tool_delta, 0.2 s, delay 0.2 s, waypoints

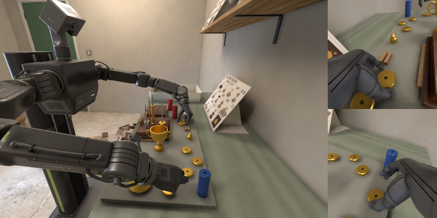R 15 365 342, 4 87 50, 100 0 -7, 58, tips 12 4 104, 20 74 106, 6 74 105, -9 34 56, -18 33 50. L 109 410 803, -38 86 -33, -65 0 76, 31, tips 13 -10 104, 13 -71 106, 5 -37 62, -8 -34 55, -18 -33 50. Base. Camera 440, 0 37 93, 100 0 0

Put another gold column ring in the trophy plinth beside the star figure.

R500499500500500500499t500500500i500500500m500500500r500500500l500500499 L499501502501500499489t500493500i500510500m500500500r500500500l500499499 B501499500
